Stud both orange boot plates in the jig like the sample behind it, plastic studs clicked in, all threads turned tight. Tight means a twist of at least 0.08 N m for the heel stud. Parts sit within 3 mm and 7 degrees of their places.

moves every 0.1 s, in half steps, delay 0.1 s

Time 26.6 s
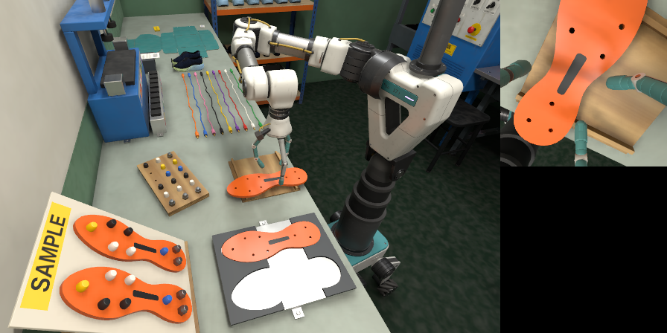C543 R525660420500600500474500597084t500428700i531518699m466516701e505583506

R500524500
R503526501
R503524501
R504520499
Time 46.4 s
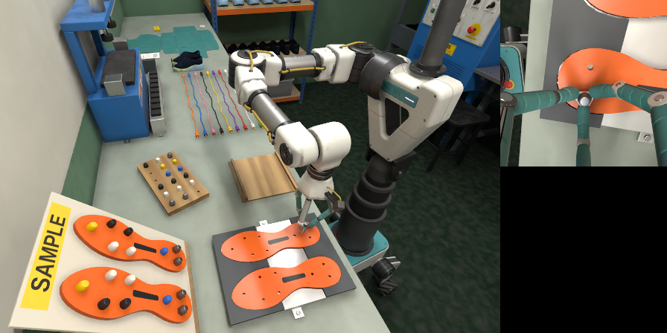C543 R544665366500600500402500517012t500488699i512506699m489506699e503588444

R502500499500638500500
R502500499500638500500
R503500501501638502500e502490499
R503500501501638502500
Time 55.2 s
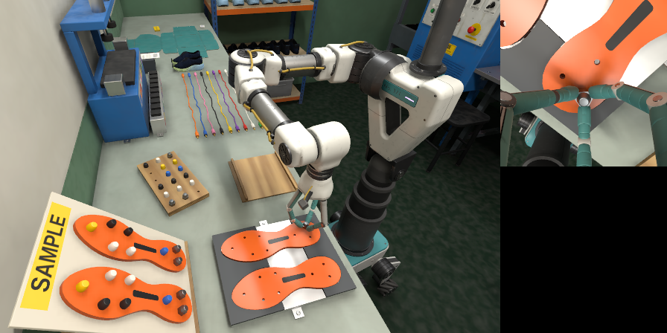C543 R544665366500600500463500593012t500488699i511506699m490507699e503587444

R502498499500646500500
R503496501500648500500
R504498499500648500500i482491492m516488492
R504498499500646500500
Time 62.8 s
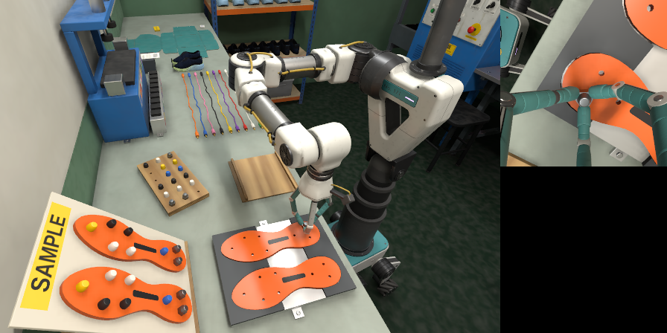C543 R544665366500600500403500477012t500488699i511506699m489507699e503589444

R503498501500646500500
R503498501500646500500t500513496i482491493m517489493
R502500499500646500500
R503498498500646500500
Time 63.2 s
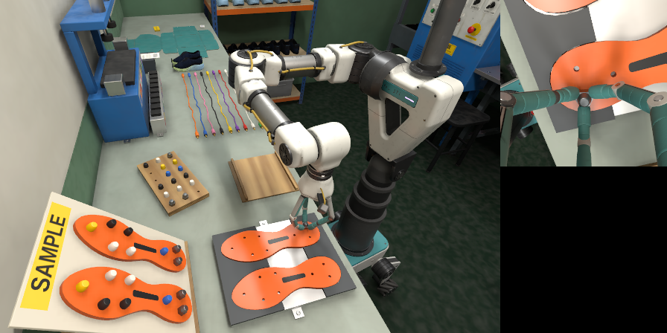C543 R544665366500600500420500560012t500488699i511506699m489507699e503588444

R503498498500646500500e502492499
R503498501500646500500
R503498501501648502500
R503498501500648500500
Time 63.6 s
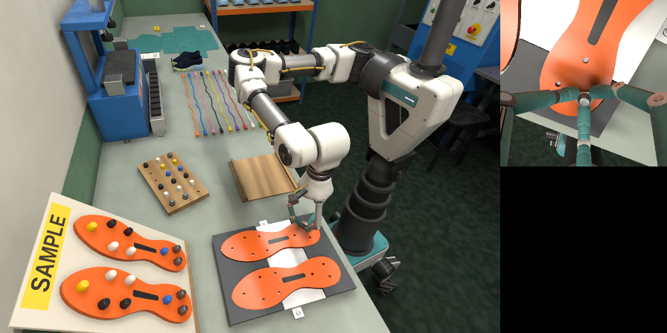C543 R544665365500600500494500600012t500488699i511506699m489507699e503586444

R502498499500646500500
R502498499500646500500e499490506
R502498499500646500500
R503498498500646500500
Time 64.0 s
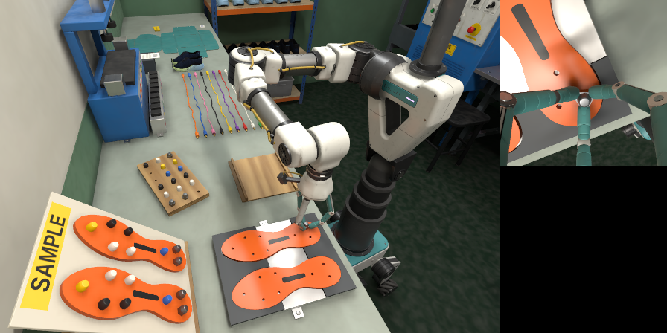C543 R544665366500600500573500569012t500488699i511506699m489507699e503585444

R504500499500646500500
R504498499500646500500
R503498498500646500500
R503498498500644500500i481492493e502486499
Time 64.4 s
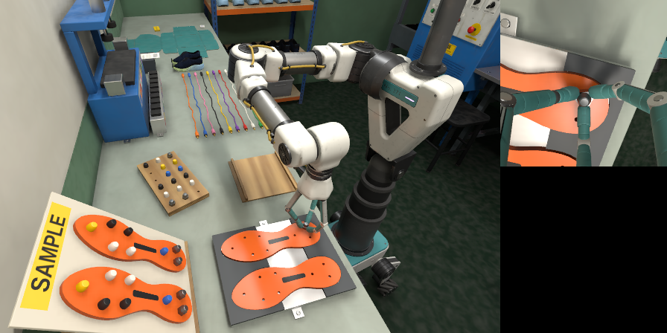C543 R544666366500600499599500488012t500488699i511506699m489507699e504584444

R503498498500608500500
R503498498500560500500
hold
hold
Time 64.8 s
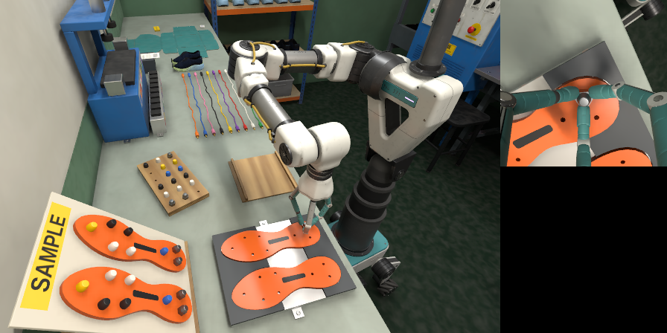C543 R544666366500600500570500429012t500488699i511506699m489506699e504581444

hold
R503498498500500500500t500511496i485493494m514491494
Rt500505499i493497498m506496498
Rt500499500i500501500m500501500
Rt500499500i501501500m499501500
Rt500499500i501501500m499501500
Rt500499500i502501500m498501500
Rt500498500i502501500m498501500
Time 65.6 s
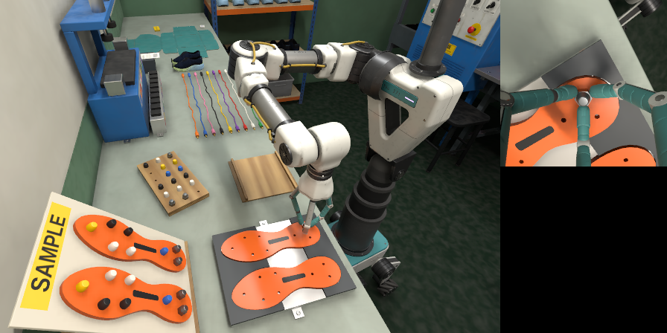C543 R544665366500600500569500427018t500485700i513507699m487508699e504581444

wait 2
Rt500499500i501501500
hold
Rm499501500
R502498499500498500500
R502498499500478500500
R502498499500450500500
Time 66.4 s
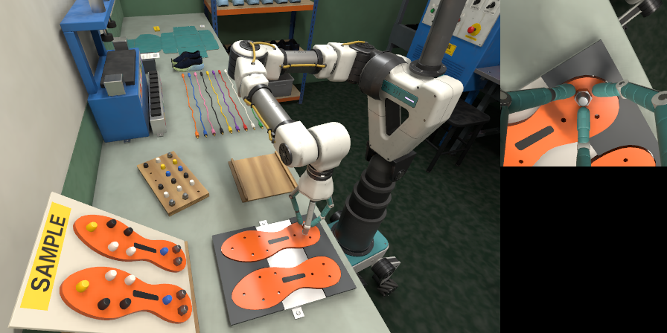C543 R544665366500600499569500428023t500483700i515509700m484509699e504581444

R503498501500416500500
R503498501500388500500
R503500501500370500500
R502500499500362500500
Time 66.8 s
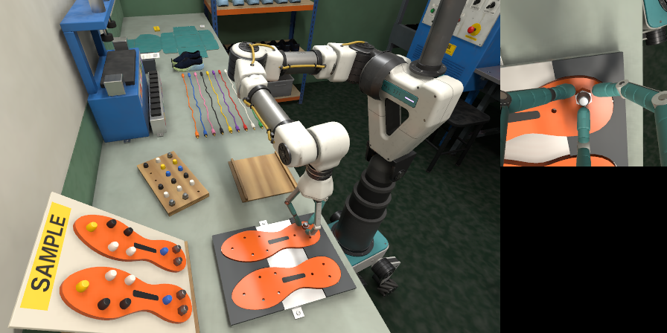C543 R544665366501600500596499471023t500483700i515509700m484509699e504583444

R503498498500360500500
R503498498500360500500
R504498499501360502500e500504500
R503498501498360501500
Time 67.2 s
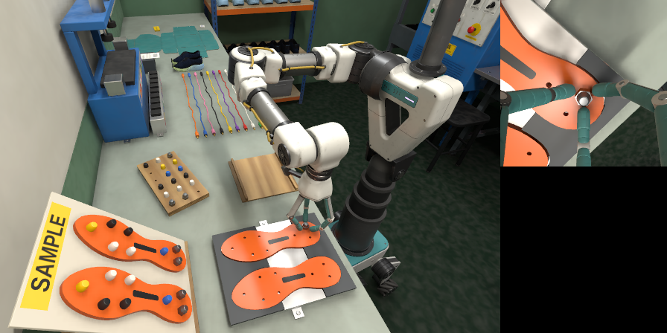C543 R544665366501600500586499551023t500483700i515509700m484509699e503585444

R502498499498362501500
R502500499500362500500
R502498499500362500500
R503498498500360500500
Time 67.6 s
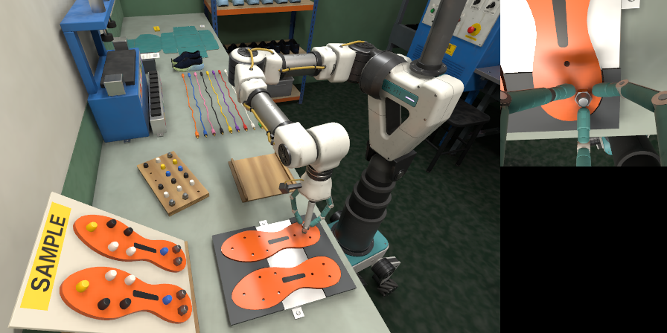C543 R544666366500600500521500598023t500483700i515509700m484509699e503586444

R504498499500360500500
R503498501500360500500
R502498499500360500500e498502504
R502498499500360500500
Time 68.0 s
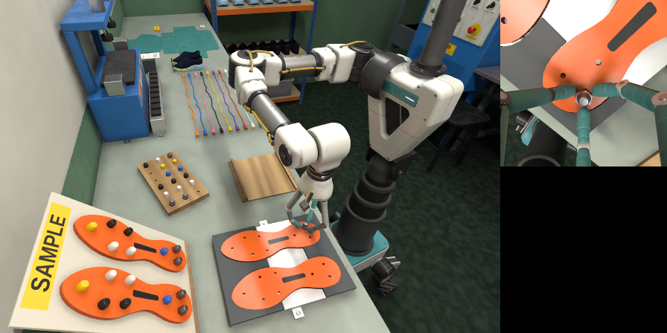C543 R544665366500600501441500581023t500483700i515509700m484509699e503588444

R502498499498360501500
R504498499500360500500
R503498501500362500500
R503498501500362500500
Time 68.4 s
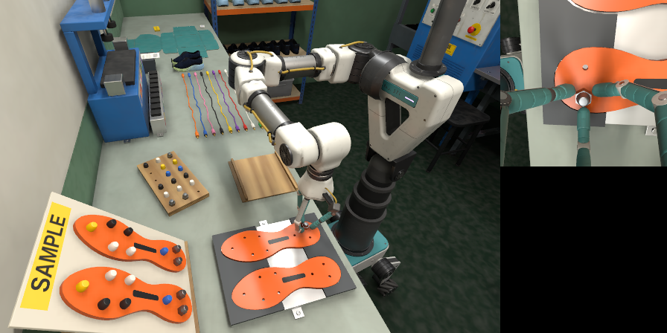C543 R544665366500600500401500511023t500483700i515509700m484509699e503588444

R502500499500362500500
R502498499500360500500
R503498498500360500500
R503496498500364500500e499498503
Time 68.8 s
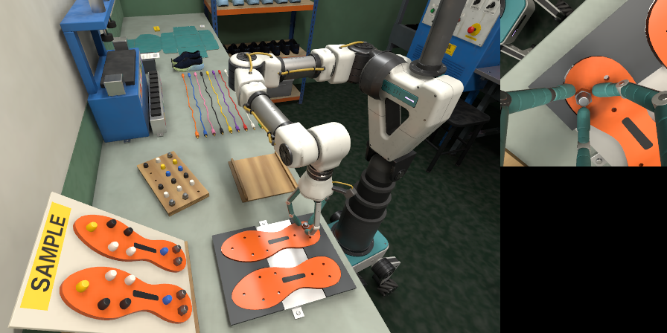C543 R544665366500600500425500434023t500483700i515509700m484509699e503589444

R503498501500398500500
R503498501500442500500
hold
hold
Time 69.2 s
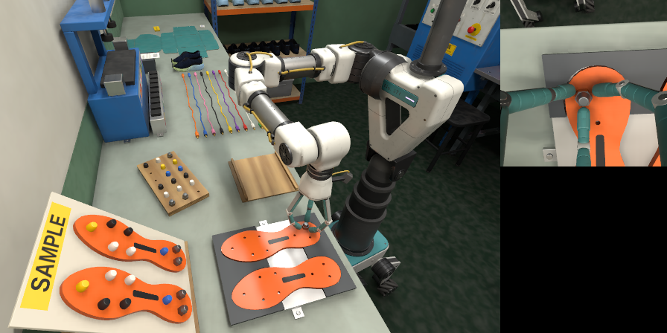C543 R544665366500600500471500404023t500483700i515509700m484509699e503589444

hold
Rt500502500i498499500m501499500
Rt500506500i496497500m504497500
R502498499i496497500
Rt500506500i496498500m504498500
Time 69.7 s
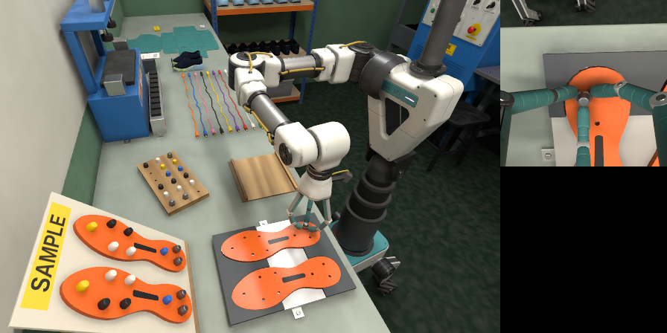C543 R544665366500600500472500404016t500486700i513507700m487507700e503589444

Rt500503499i498499499m502499499
Rt500508497i491495497m509495497
Rt500513495i485491494m515491494
Rt500515494i482490492m518490492
hold
Rm517490493
R503498498500504500500
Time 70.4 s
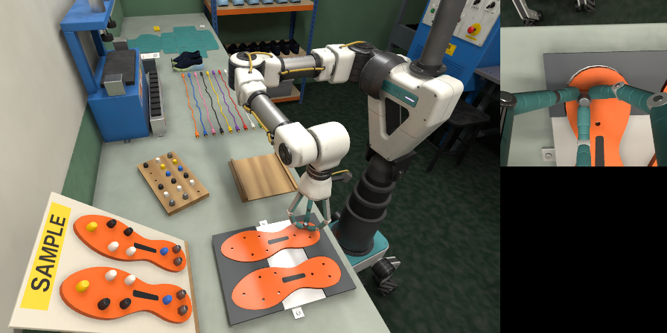C543 R544665366500600500471500404012t500488699i511506699m489507699e503589444

R503498498500540500500
R503498498501586502500
R503498498501624502500
R503498498500640500500
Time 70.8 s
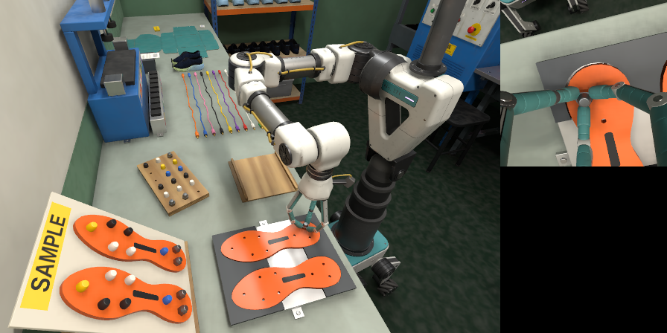C543 R544665366500600500445500417012t500488699i511506699m488507699e503589444

R502498499500646500500
R502498499500646500500
R502498499500646500500e499492503
R502498499500646500500
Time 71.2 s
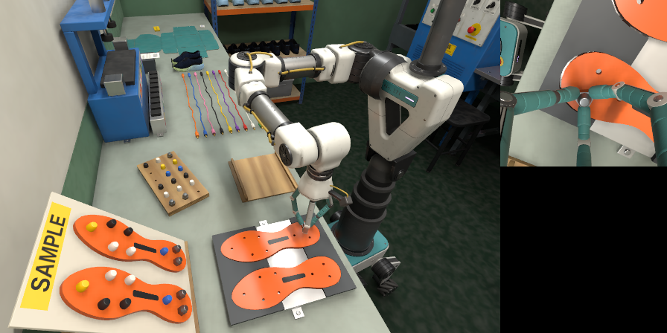C543 R544665366500600500401500488012t500489699i511506699m489507699e503589444

R503498501500648500500
R503498501500648500500t500513496m516488493
R503498501501646502500
R502498499501646502500
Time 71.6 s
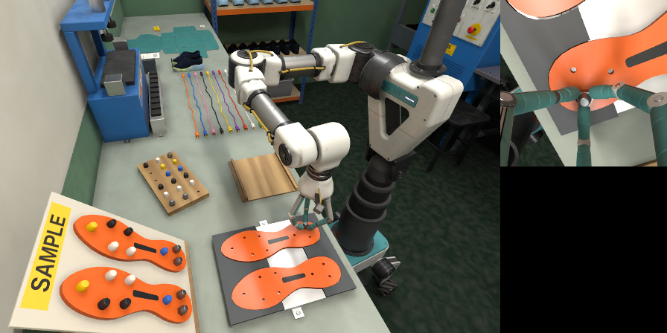C543 R544665366500600500427500568012t500488699i511506699m488507699e503588444

R503498498500646500500
R503500498500648500500e499492503
R503498501500646500500
R503498501500646500500
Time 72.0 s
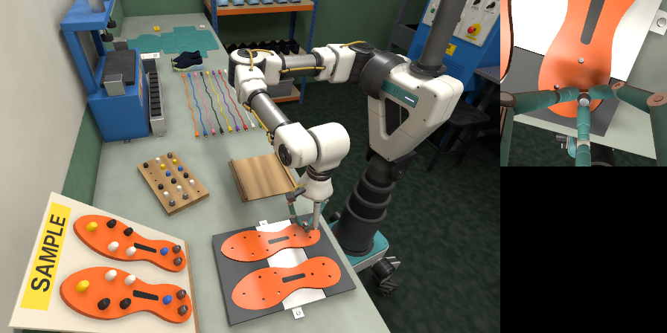C543 R544666366500600500506500600012t500488699i511506699m488506699e503587444

R504498499500646500500
R502498499500648500500
R503498498500648500500
R503498498500646500500
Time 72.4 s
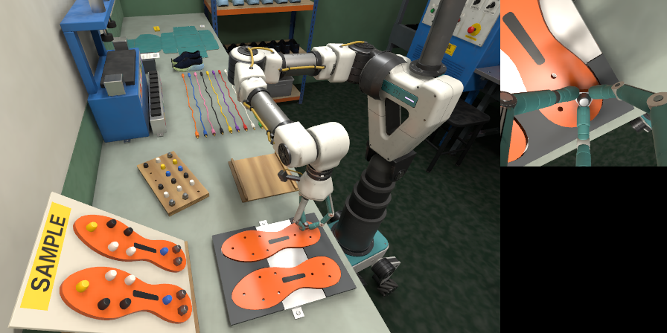C543 R544665366500600500580500560012t500488699i511506699m488506699e503585444

R503498498500646500500e501486502
R503498498502646499500
R503498498502646499500
R503498498500644500500
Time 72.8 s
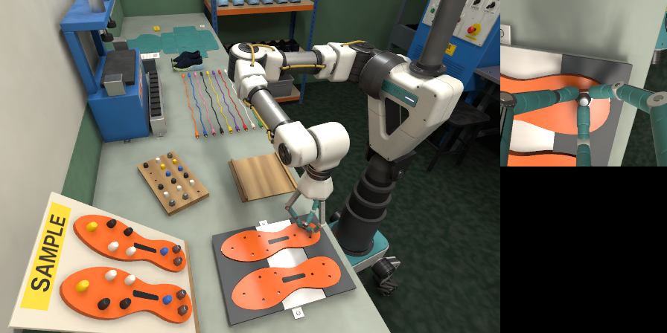C543 R544666366500600500597500477012t500488700i511506699m489506699e504583444

R503498498500608500500
R503498498500560500500
hold
hold
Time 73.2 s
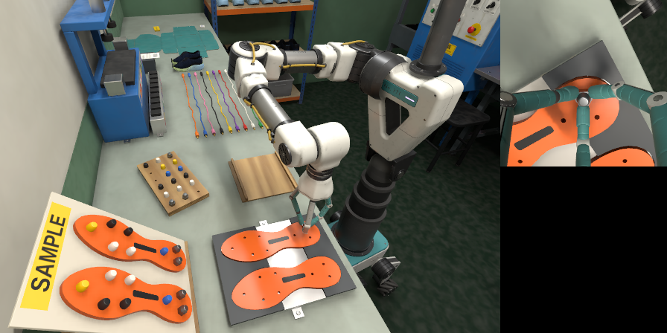C543 R544666366500600500569499428012t500488700i511506699m489506699e504582444

hold
Rt500512495i485492494m514491494
Rt500505498i494497498m506496498
Rt500499500i501500500m499500500
Ri501501500m499501500
Rt500499500i501501500m499501500
Rt500499500i501501500m498501500
Rt500497500i502502500m497502500
Ri502501500m498501500
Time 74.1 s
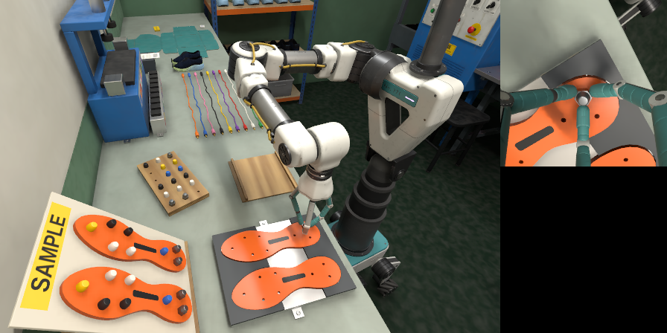C543 R544665366500600499569499427018t500485700i513507699m486507699e504582444

hold
Ri500501500
Ri500501500
Rm500501500
hold
R503498501500478500500
R503498501500450500500
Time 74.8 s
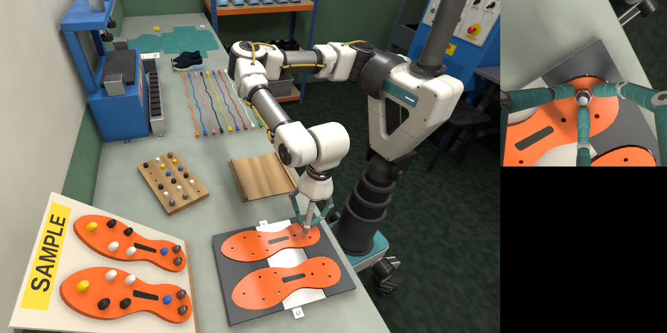C543 R544665366500600499569499427022t500482700i515509699m485509699e504582444

R502500499500414500500
R502500499501388502500
R502498499501370502500
R503498498500364500500
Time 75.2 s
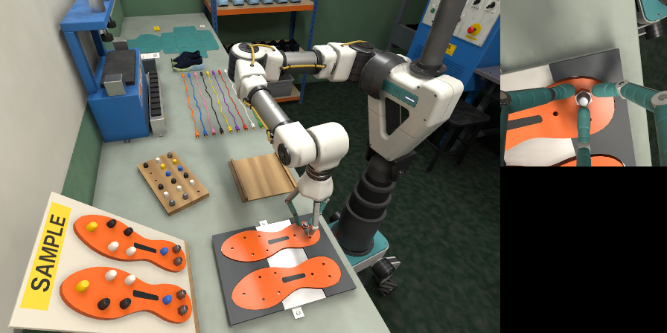C543 R544666366501600500592499462022t500482700i515509699m485509699e504583444

R503498498500362500500e498506504
R503498501500362500500
R503498501498360501500
R503498501500360500500
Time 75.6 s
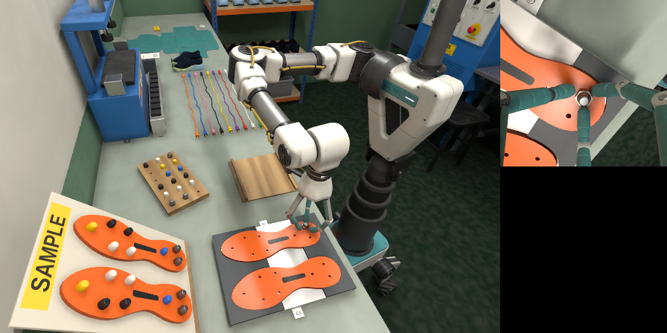C543 R544666366500600500591499541022t500482700i515509699m485509699e504584444

R502500499500360500500
R502498499500360500500
R503498498500360500500
R504498499500360500500
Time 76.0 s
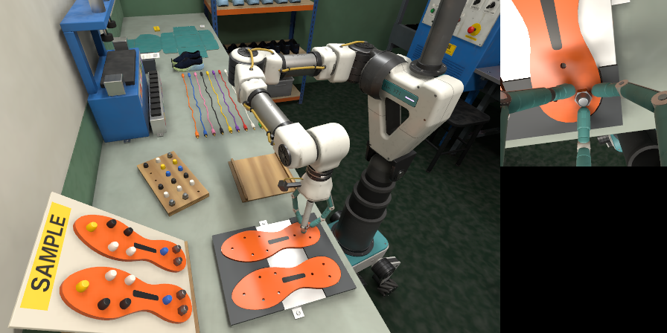C543 R544666366500600500531499595022t500482700i515509699m485509699e503586444

R503498498500360500500
R502498499500362500500e498502504
R502498499500362500500
R503498501500362500500
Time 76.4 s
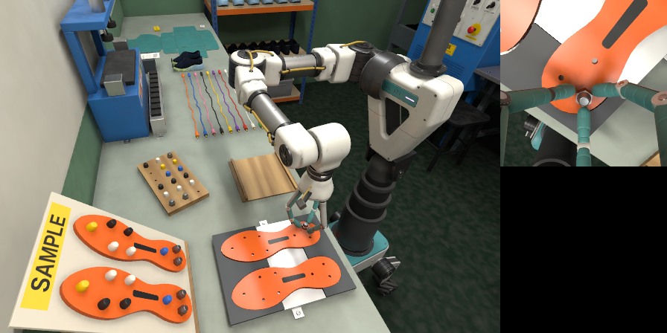C543 R544665366500600501450500587022t500482700i515509699m485509699e503588444

R503498501500360500500
R503500501500360500500
R502500499500360500500
R503498498500360500500
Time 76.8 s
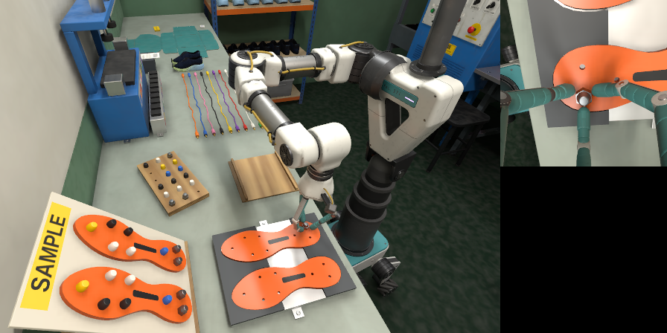C543 R544665366500600500402500522022t500482700i515509699m485509699e503588444

R503498498500360500500
R502498499500360500500e499502506
R503498501500362500500
R503498501500364500500
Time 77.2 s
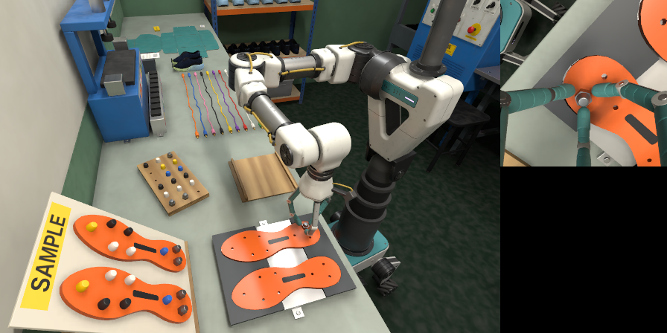C543 R544666366500600500418500442022t500482700i515509699m485509699e503589444

R504498499500398500500
R502498499500442500500
hold
hold
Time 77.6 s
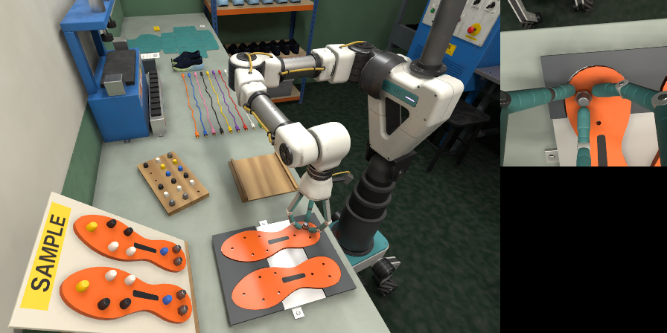C543 R544665366500600499469499405022t500482700i515509699m485509699e503590444

hold
Rt500502500i499499500m501499500
Rt500506500i496498500m504497500
hold
Rt500506500i496498500m504498500
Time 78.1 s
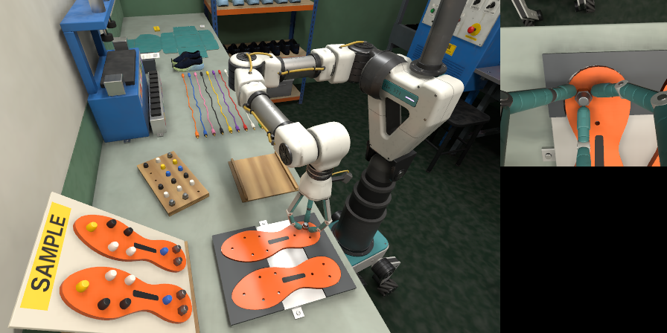C543 R544665366500600499471499404018t500485700i514508699m486508699e503590444

Rt500503499i497498499m503499499
Rt500510496i488493495m512493495
Rt500517493i480488491m520488491
Rt500520492i476486489m524486489
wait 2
R503498498500502500500
R503498498500536500500
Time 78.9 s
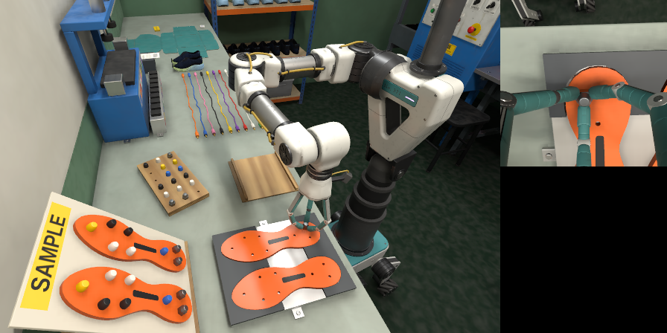C543 R544665366500600500471500404012t500489699i511507699m489507699e503590444

R503498498500580500500
R503498498500616500500
R503498498500630500500
R502498499500634500500e500492500
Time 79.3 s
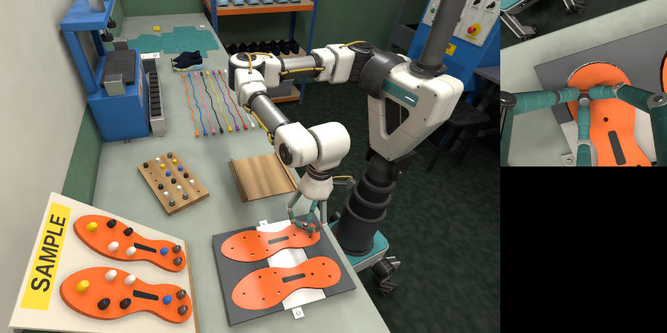C543 R544665366500600500438500421012t500489699i511507699m489507699e503590444

R502498499500634500500
R502498499500636500500
R503498498500636500500t500518493m523485489
R502498499500636500500
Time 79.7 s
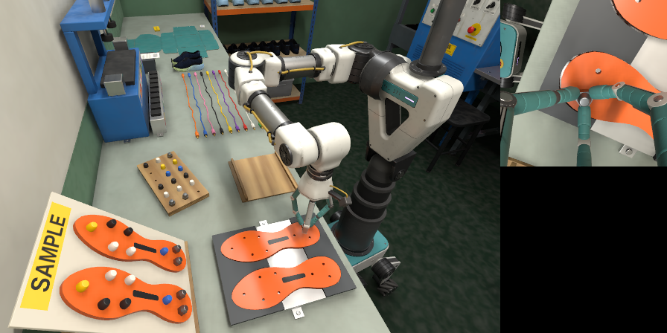C543 R544666366500600500401500489012t500489699i511507699m489507699e503588444

R502498499500634500500
R502498499500634500500
R503500501500634500500e502492499
R503500501500636500500
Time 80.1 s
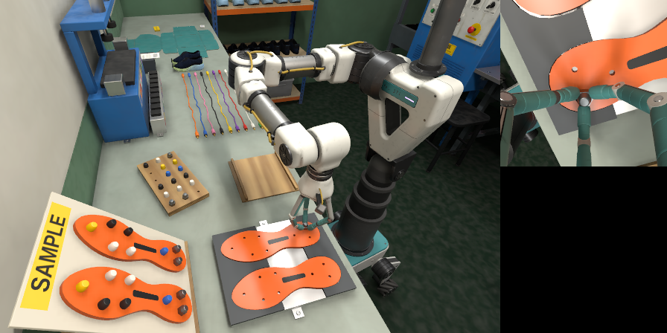C543 R544666366500600500423500564012t500489699i511507699m489507699e503588444

R504498499500636500500
R503498501500636500500
R502498499500634500500
R502498499500612500500
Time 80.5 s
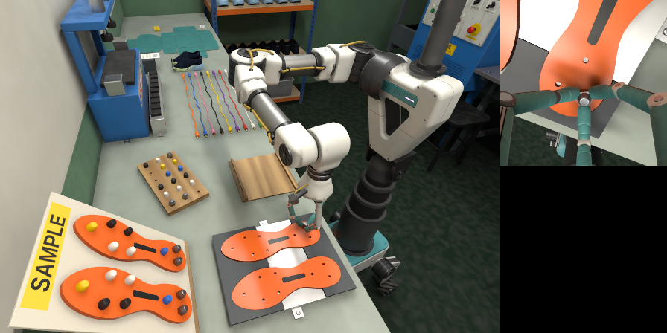C543 R544666366500600500493500600012t500489699i511507699m489507699e503587444

R502498499500582500500
R502498499502560499500
R503498498500550500500
R504498499500546500500
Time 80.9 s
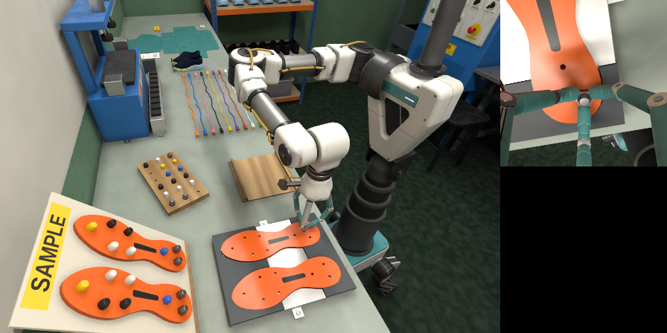C543 R544666366500600500548500588012t500489699i511507699m489507699e503586444

R504498499500546500500i476487489m522484489
R503498501500546500500
R502498499500546500500e502492499
R503498498501546502500
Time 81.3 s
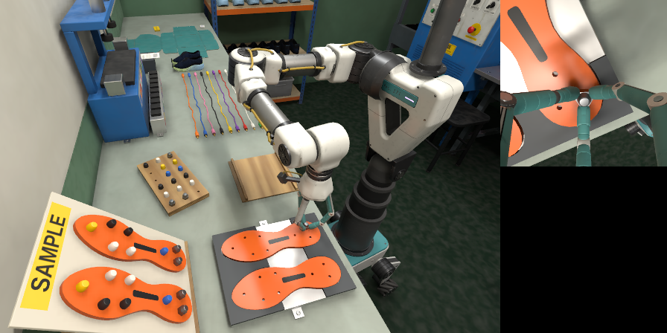C543 R544666366501600500571500571012t500489699i511507699m489506699e503586444

R503498498501546502500
R503498498500546500500
R502498499500546500500
R503498501500546500500
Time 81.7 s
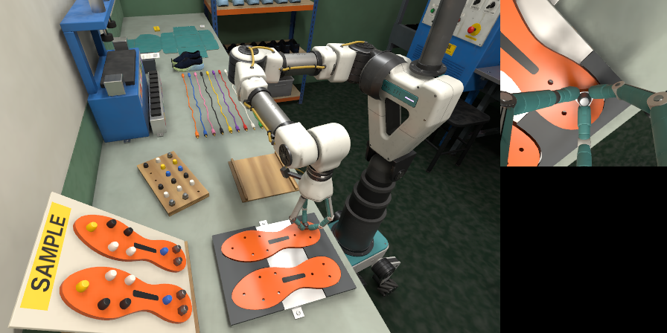C543 R544666366500600500587500549012t500489699i512506699m490507699e504585444

R503498501500546500500i474489488m521483489
R503498501500546500500
R503498501500546500500i473491489m520482490
R502498499500538500500
